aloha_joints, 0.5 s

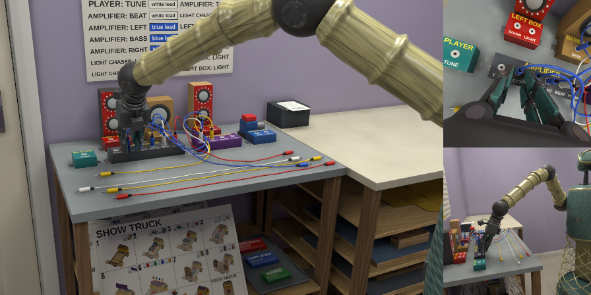R joints 126 -14 -9 66 -5 -40 44, 1028 -169 57, 39 -27 -88, -52 -85 3, 24. Torso joints 526. Base. Camera 131 739 503, 51 -79 -34, -83 -55 3
[2.198, -0.251, -0.158, 1.152, -0.095, -0.691, 0.764, 0.22, 0.526, 0.000, 0.000, 0.000]

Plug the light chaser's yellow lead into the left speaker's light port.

[2.247, -0.249, -0.140, 1.172, -0.065, -0.728, 0.783, 0.21, 0.526, 0.000, 0.000, 0.000]
